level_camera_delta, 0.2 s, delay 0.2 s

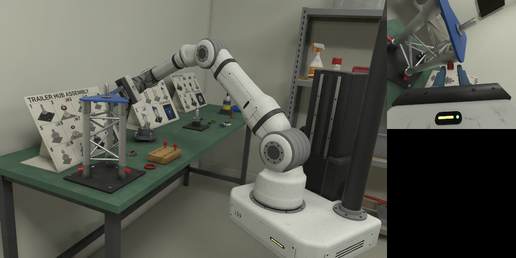R -299 226 1187, -55 35 -76, -49 -87 -5, 27. Base. Camera 490, 2 26 97, 100 -7 0

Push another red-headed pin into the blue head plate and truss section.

R527497554520505505505 B500500500
